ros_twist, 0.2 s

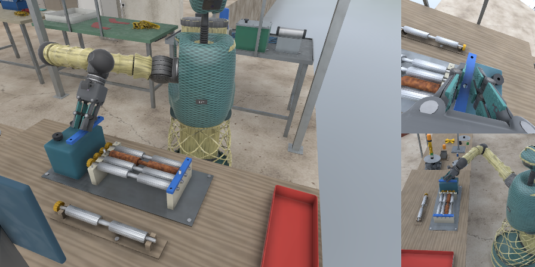R 659 -411 201, 63 -21 -75, -31 -95 0, 21. Base. Camera 1388 -12 703, -81 1 -58, -1 100 4

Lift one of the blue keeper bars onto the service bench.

twist: {linear: {x: -0.041, y: -0.115, z: -0.070}, angular: {x: 0.00, y: 0.00, z: 0.00}}
gripper: {position: 0.000}
cmd_vel: {linear: {x: 0.000, y: 0.000}, angular: {z: 0.00}}
